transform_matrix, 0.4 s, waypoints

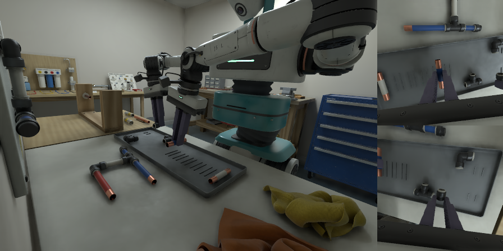R 281 -281 73, -1 21 -98, 2 -98 -21, 20. L 350 -78 74, 1 -22 -98, 1 -98 22, 14. Base. Camera 715 339 282, -68 -68 -27, -72 69 5
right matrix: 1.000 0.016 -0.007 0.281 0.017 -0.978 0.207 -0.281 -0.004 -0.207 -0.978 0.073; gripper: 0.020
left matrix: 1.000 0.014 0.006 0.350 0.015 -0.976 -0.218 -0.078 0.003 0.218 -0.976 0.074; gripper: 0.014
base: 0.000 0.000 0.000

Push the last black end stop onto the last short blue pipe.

right matrix: 1.000 0.009 -0.008 0.287 0.012 -0.884 0.467 -0.161 -0.003 -0.467 -0.884 0.083; gripper: 0.000
left matrix: 1.000 0.005 0.008 0.374 0.008 -0.883 -0.470 -0.024 0.005 0.470 -0.883 0.085; gripper: 0.000
